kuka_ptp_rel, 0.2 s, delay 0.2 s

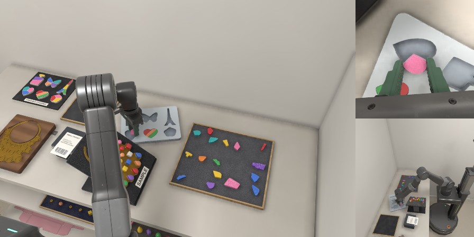R joints -27 59 65 0 56 -119, 637 219 31, -1 0 -100, 57 82 0, 33. Torso joints 509. Base. Camera -178 -249 1084, 65 21 -73, 29 -96 -2

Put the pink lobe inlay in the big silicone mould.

PTP_REL {A1 0.05, A2 0.05, A3 -0.12, A4 0.00, A5 0.07, A6 -0.05}
GRIP(29.5)
